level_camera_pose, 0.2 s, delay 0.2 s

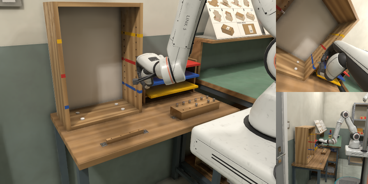R 18 303 955, -12 78 62, -29 -63 72, 0, tips 24 53 155, 26 79 157, 9 62 100, -14 58 89, -31 56 80. Base. Camera 480, 0 35 94, 100 0 0
R505576489488578562471437572000t500500500i500500500m500500500r500500500l500500500 B500500500

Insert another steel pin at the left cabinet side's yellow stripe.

R483564491461568562474427564000t500501500i500499500
